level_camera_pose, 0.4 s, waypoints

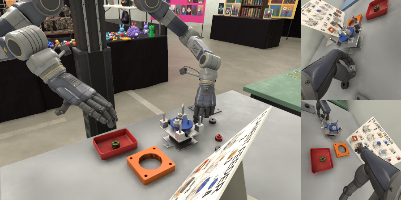R -175 305 501, 0 100 0, 97 0 -23, 96, tips 15 -36 106, 21 130 107, 4 131 108, -12 131 105, -31 125 83. L 193 446 741, 0 100 1, 28 -1 96, 16, tips 15 -31 124, 24 -62 125, 6 -61 125, -10 -40 61, -21 -40 56. Base. Camera 472, 0 44 90, 100 0 0
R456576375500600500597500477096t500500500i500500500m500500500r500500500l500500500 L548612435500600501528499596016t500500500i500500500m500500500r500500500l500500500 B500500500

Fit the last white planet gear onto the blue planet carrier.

Rr500500499 L545596430500600500529500596002t501491498i500505499m500503499r500499495l500499497
